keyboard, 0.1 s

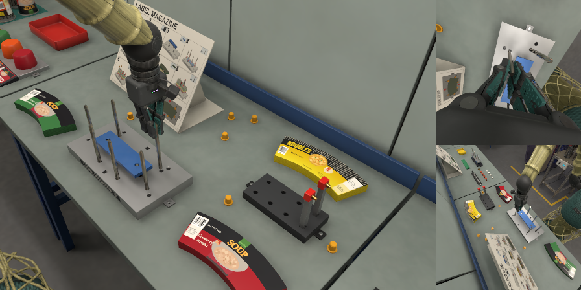R -161 612 776, -1 100 0, -71 -1 -70, 9. Base. Camera 784, 0 65 76, 100 -1 0

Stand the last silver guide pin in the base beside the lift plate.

> f4 s1 x9
